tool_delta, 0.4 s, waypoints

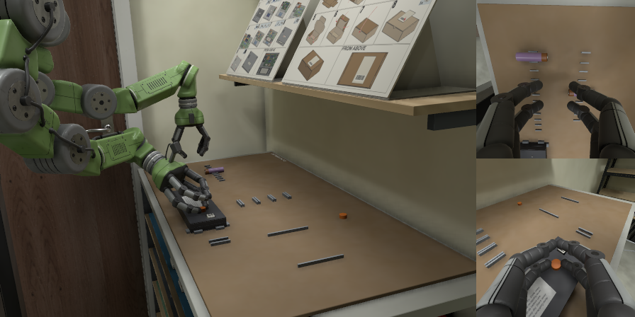R -104 358 990, 74 49 -46, -53 -1 -85, 0, tips 19 -4 146, 18 9 146, -18 15 146, -18 -15 147. L -172 334 1406, 0 100 0, 95 0 31, 40, tips 18 28 146, 18 -28 147, -18 -28 147, -18 28 146. Base. Camera 1279, -1 25 97, 100 5 0

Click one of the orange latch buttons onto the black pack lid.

R500500501500499500502t500494501i500503500m500499499r500501500 L501500500499500499499t500500500i500500500m500500500r500500500 B500500500
